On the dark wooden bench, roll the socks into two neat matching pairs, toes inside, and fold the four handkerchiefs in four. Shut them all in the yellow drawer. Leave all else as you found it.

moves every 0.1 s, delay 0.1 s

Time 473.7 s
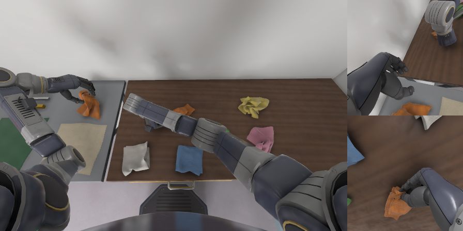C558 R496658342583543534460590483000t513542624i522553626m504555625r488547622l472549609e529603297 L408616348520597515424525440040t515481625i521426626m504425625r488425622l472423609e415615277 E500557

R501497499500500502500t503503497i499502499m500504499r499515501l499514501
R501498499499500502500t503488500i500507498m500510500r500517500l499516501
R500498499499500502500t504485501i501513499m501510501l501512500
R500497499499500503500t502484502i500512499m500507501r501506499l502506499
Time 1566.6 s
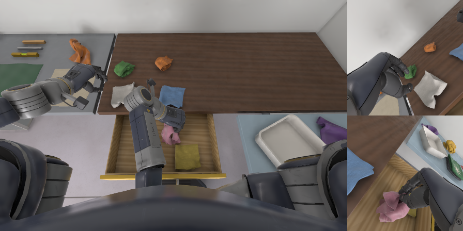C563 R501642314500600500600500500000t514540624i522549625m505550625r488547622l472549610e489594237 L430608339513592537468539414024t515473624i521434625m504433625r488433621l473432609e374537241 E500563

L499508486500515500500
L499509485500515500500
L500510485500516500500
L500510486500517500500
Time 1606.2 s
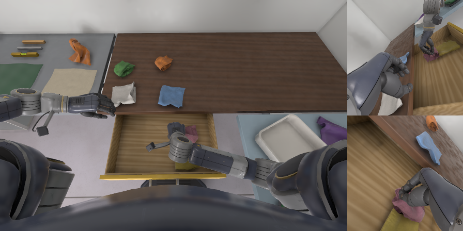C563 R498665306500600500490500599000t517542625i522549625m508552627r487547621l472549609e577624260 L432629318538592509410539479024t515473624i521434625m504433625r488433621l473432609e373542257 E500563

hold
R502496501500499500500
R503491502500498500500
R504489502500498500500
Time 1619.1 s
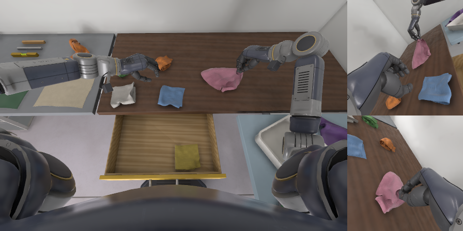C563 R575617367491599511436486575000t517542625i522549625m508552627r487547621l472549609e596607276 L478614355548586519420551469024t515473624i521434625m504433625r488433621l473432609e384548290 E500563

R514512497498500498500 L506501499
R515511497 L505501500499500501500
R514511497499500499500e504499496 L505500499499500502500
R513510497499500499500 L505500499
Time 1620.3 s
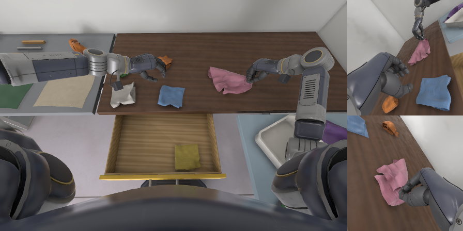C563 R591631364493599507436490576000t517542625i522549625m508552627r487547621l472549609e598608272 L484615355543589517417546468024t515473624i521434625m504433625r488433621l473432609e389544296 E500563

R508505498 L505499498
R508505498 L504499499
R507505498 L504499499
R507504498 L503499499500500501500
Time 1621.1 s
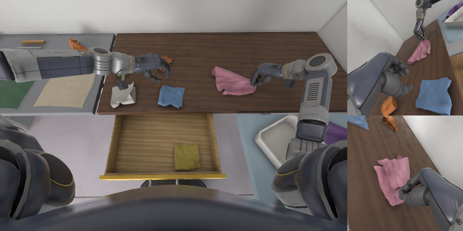C563 R598636363493599507435490576000t517542625i522549625m508552627r487547621l472549609e598608271 L488614355541590516416544468024t515473624i521434625m504433625r488433621l473432609e392543298 E500563

R505503498 L503499499
R503501498500500499500 L502499499
hold
hold
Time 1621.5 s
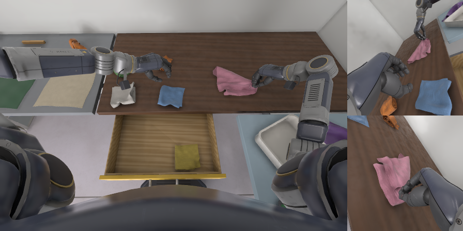C563 R601634362494600507435491575000t517542625i522549625m508552627r487547621l472549609e601605271 L491611354540590516416543467024t515473624i521434625m504433625r488433621l473432609e395539298 E500563

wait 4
R499499500
hold
R499499499
hold
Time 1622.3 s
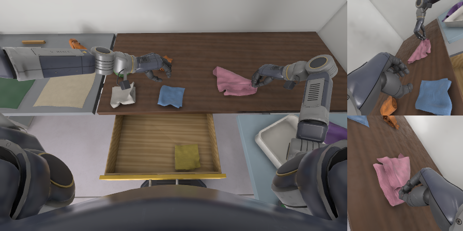C563 R599637363494600507435491576000t517542625i522549625m508552627r487547621l472549609e598608271 L489614355540590516416543468024t515473624i521434625m504433625r488433621l473432609e393542299 E500563

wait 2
R500499497 L499499497 B502500500
R500499494 L499499494 B505500500
R499500491 L499500491 B508500500
R499500490 L500500490 B510500500
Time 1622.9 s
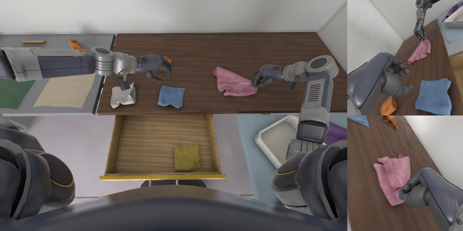C563 R599637362494600508435490576000t517542625i522549625m508552627r487547621l472549609e598609271 L489614354540590516416543468024t515473624i521434625m504433625r488433621l473432609e392542299 E500563

R499500488 L500500488 B512500500
R499499486 L499500486 B514500500
R499499485e500504489 L499500485 B514500500
R500500486 L500499486 B513500500
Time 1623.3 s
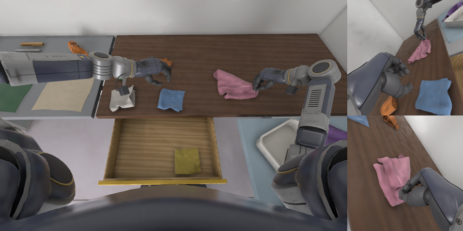C563 R599638354494600508436490576000t517542625i522549625m508552627r487547621l472549609e597613264 L489616347540590516416543468024t515473624i521434625m504433625r488433621l473432609e389544295 E500563

R500499487 L500499486 B512500500
R499499488 L500499488 B510500500
R500499491 L499500492 B507500500
R500499495 L499500494 B504500500
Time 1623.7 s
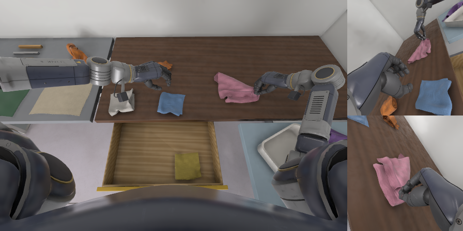C564 R601637349494600507435490576000t517542625i522549625m508552627r487547621l472549609e598613259 L491614341540590516416543468024t515473624i521434625m504433625r488433621l473432609e390542291 E500563

R500499497
L500499498
hold
hold
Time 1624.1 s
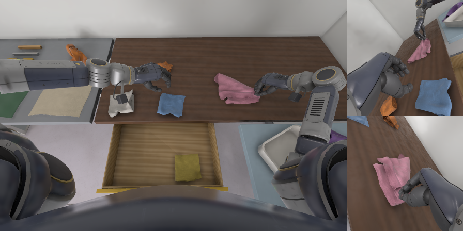C563 R598636349494600507435491575000t517542625i522549625m508552627r487547621l472549609e596612261 L488613341540590517416543467024t515473624i521434625m504433625r488433621l473432609e387541291 E500563

hold
L504500500500498501500t500505500i500495500m500495500r500495500l500495500
L508500500499497501500
L510500500499496501500
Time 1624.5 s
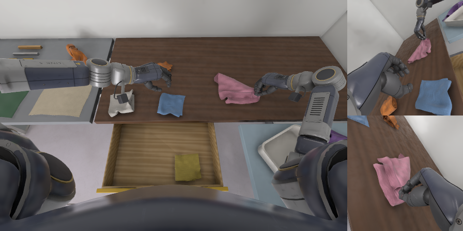C563 R598636350494600507435491575000t517542625i522549625m508552627r487547621l472549609e596612261 L489614341539590517416543466029t515475624i521431625m504431625r488430621l473429609e388541293 E500563

L510500501499496502500
L512500501499495502500
L513501502499494502500
L515501502498494502500
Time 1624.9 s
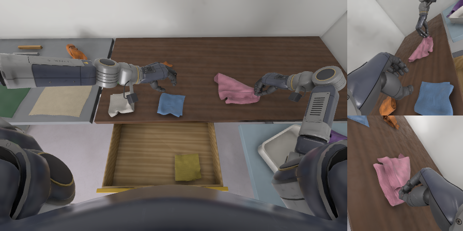C563 R598636350494600507435491575000t517542625i522549625m508552627r487547621l472549609e596612261 L494614342535592518418540459034t515478624i521429625m504429625r488428621l473427609e393540297 E500563

L516501502498494503500
L518502502498493503500
L520503503498492503500
L521503504498491504500
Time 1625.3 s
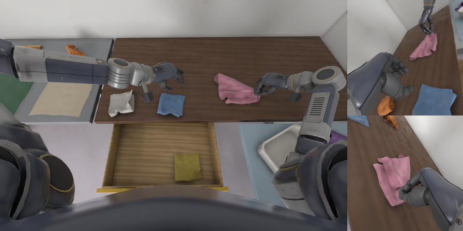C563 R598636350494600507435491575000t517542625i522549625m508552627r487547621l472549609e596612261 L502615344530594518421534449034t515478624i521429625m504429625r488428621l473427609e402538305 E500563

L522504504498490504500
L524504504498490504500
L525505504497490504500e540493518
L525505504496489504500e541491515
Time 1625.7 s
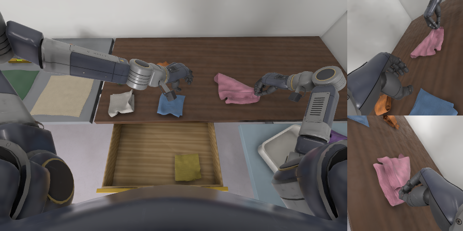C563 R598636350494600507435491575000t517542625i522549625m508552627r487547621l472549609e596612261 L512618346521596518427527437034t515478624i521429625m504429625r488428621l473427609e417535313 E500563

L525506504496489504500e542495513
L524506504496489503500e541496510
L523506504496489503500
L522508504495489503500
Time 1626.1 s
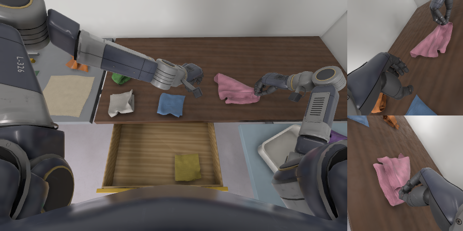C563 R598636350494600507435491575000t517542625i522549625m508552627r487547621l472549609e596612261 L522621348513598514438519424034t515478624i521429625m504429625r488428621l473427609e435533317 E500563

L521508503495490503500
L520508503496491503500
L518508503497492503500e531506501
L516508502497492502500
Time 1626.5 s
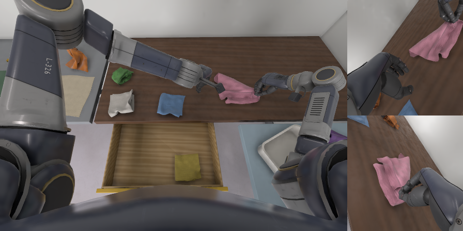C563 R598636350494600507435491575000t517542625i522549625m508552627r487547621l472549609e595612261 L532625350506599508450510414034t515478624i521429625m504429625r488428621l473427609e449535319 E500563

L515506502497492502500
L513506502497494502500
L511506502498495501500
L510505502498495501500
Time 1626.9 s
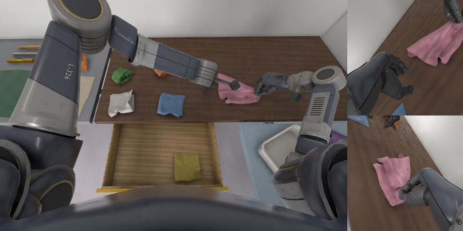C563 R598636350494600507435491575000t517542625i522549625m508552627r487547621l472549609e595612261 L538628351502600503459504409034t515478624i521429625m504429625r488428621l473427609e458539319 E500563

L509505501498495501500
L508504500498496501500
L507504500498496501500e513506498
Le509501498
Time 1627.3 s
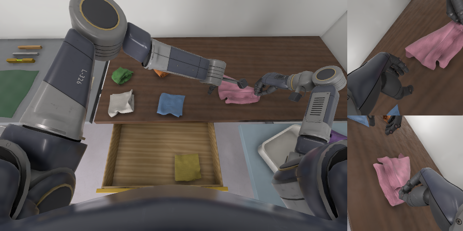C563 R598636350494600507435491575000t517542625i522549625m508552627r487547621l472549609e595612261 L542630352501600500465500406034t515478624i521429625m504429625r488428621l473427609e464542318 E500563

hold
hold
L499499499
hold
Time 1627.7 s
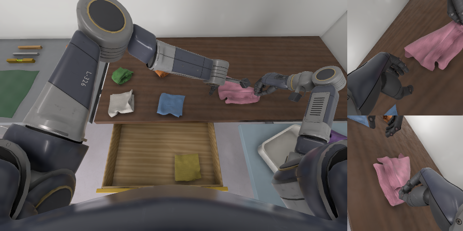C563 R598636350494600507435491575000t517542625i522549625m508552627r487547621l472549609e595612261 L543631352500600500466500406034t515478624i521429625m504429625r488428621l473427609e464542318 E500563

hold
R499499499501499501500 L502500500500499500500t500496500i500502500r500502500l500501500
L505500501500497500500t501490498i499505499m500502499
R500499498502499502500 L508501502501496500500t500496500i500502500m500501500
R500499498503498502500 L510502503501495500500t500502500i500499500m500502500
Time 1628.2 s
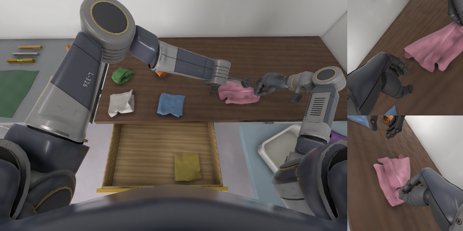C563 R598636350493599508434489574000t517542625i522549625m508552627r487547621l472549609e595612261 L545631353500600500469500405026t515472623i521432625m504430624r488430621l473427609e467544317 E500563

R500499499503498502500 L511504503500494500500m500501501
R499499499503497503500 L512505504500493500500i500499500
R499499499504497504500 L512507505500492500500
R500499498504497504500 L513507505501491500500
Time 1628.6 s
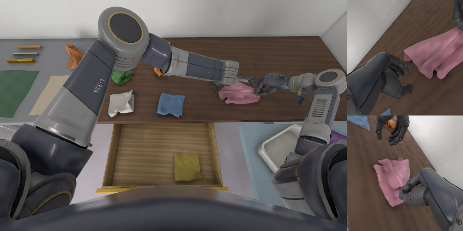C563 R598636350488598513432482571000t517542625i522549625m508552627r487547621l472549609e595613260 L550634355500600500479500402030t515475624i521431625m504431625r488430621l473428609e475549315 E500563

R500499498504496504500 L513508504501491500500
R500499499504496504500 L512509504500492500500
R500500499504496504500 L510510503500493500500
R500501499504495504500 L508510503501494499500
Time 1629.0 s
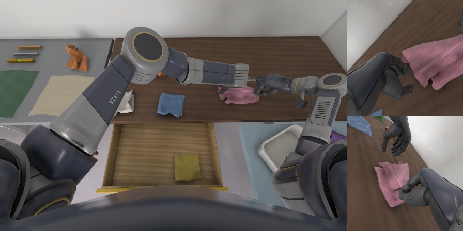C563 R598636350481597518430474566000t517542625i522549625m508552627r487547621l472549609e595613261 L556638357499600500491500400030t515476624i521431625m504431625r488430621l473428609e484556310 E500563

R499501499503495503500 L506509502501495499500
R499501499503496503500 L505508502500496500500
R500501498502497502500 L503507501500497500500
R500501498502497502500 L502506500501497500500
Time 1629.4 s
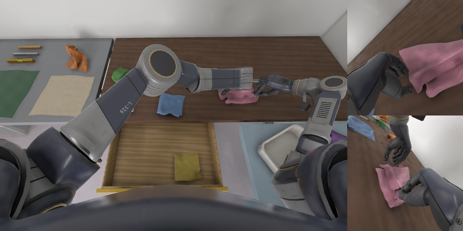C563 R598637350474594521427467560000t517542625i522549625m508552627r487547621l472549609e595612262 L559642359500600500499500400030t515476624i521431625m504431625r488430621l473428609e489561306 E500563

R499500499
hold
hold
hold
hold
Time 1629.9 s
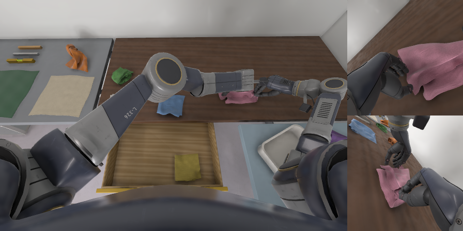C563 R598637350473594521426465558000t517542625i522549625m508552627r487547621l472549609e595612262 L560643359500600501501501400030t515476624i521431625m504431625r488430621l473428609e491563305 E500563

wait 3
L498500498
L498501498
L499503499
L499505499499500500500
L499505498
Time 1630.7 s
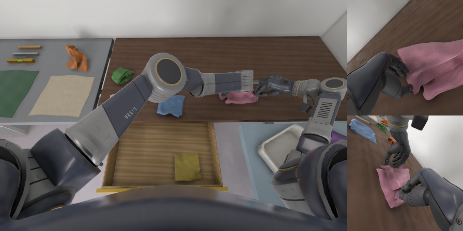C563 R598637350473594521426465558000t517542625i522549625m508552627r487547621l472549609e595612262 L560645359500600500501500400030t515476624i521431625m504431625r488430621l473428609e491564305 E500563

L499505499
L499504499
L498502499
L498501498500500499500
